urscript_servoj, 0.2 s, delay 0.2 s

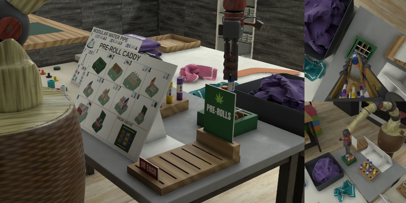R joints -11 44 17 62 -1 56 -123, 766 139 182, 1 -2 -100, -71 -70 1, 20. Torso joints 330. Base. Camera -61 -1024 598, 39 85 -35, 91 -42 0
servoj([-0.1933, 0.7664, 0.2939, 1.0861, -0.0242, 0.9844, -2.1449])
rq_move(216)
set_torso([0.330])
set_base([0.000, 0.000, 0.0000])

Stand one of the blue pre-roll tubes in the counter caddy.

servoj([-0.1905, 0.8075, 0.3120, 1.0736, -0.0243, 0.9362, -2.1456])
rq_move(227)
set_base([0.000, 0.000, 0.0001])
